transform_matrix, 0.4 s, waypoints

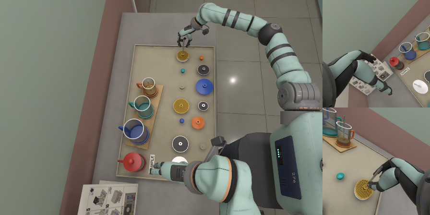R 443 -603 994, 2 32 -95, 100 -6 0, 12, tips 13 22 104, 13 57 105, 5 36 62. L 467 33 1310, 0 0 -100, -100 0 0, 81, tips 13 10 103, 18 -89 104, 3 -90 105. Base. Camera 462 37 1854, 8 -31 -95, -100 -7 -7
right matrix: 0.056 0.998 0.022 0.443 0.947 -0.060 0.317 -0.603 0.318 0.003 -0.948 0.994; gripper: 0.012; thumb: 0.013 0.022 0.104; index: 0.013 0.057 0.105; middle: 0.005 0.036 0.062
left matrix: 0.001 -1.000 -0.003 0.467 -1.000 -0.001 0.002 0.033 -0.002 0.003 -1.000 1.310; gripper: 0.081; thumb: 0.013 0.010 0.103; index: 0.018 -0.089 0.104; middle: 0.003 -0.090 0.105
base: 0.000 0.000 0.000

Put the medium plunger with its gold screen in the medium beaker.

right matrix: 0.014 1.000 0.002 0.443 0.998 -0.014 0.059 -0.601 0.059 0.001 -0.998 1.025; gripper: 0.003; thumb: 0.013 0.027 0.103; index: 0.014 0.051 0.105; middle: 0.005 0.037 0.061
left matrix: 0.001 -1.000 -0.003 0.467 -1.000 -0.001 0.001 0.033 -0.001 0.003 -1.000 1.310
